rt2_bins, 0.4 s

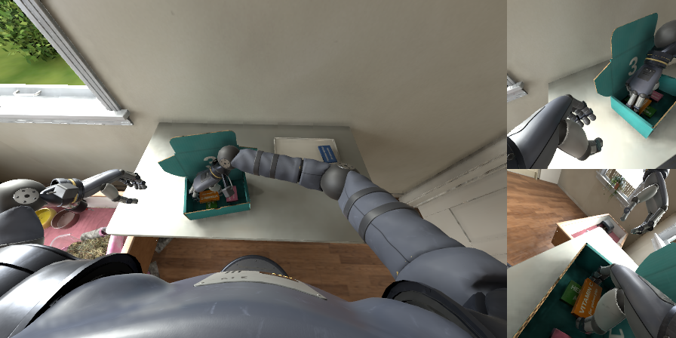R 382 200 881, 0 0 -100, -28 96 0, 69, tips 15 5 124, 24 89 125, 6 89 125, -10 43 56, -22 42 51. L 323 392 994, -2 -40 -92, -100 4 0, 34, tips 15 -22 124, 21 -71 126, 4 -71 125, -12 -72 122, -27 -74 109. Base. Head 5 56. Camera 121 6 1483, 55 5 -83, 8 -100 0

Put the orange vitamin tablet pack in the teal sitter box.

0 128 128 129 128 128 128 49 127 114 128 128 137 128 128 137 128 128 128 128 128 128 128 128 128 128 128 128 128 166 128 128 128 128 128 128 128 128 128 128 128 128 128 128 128 128 128 128 128 128
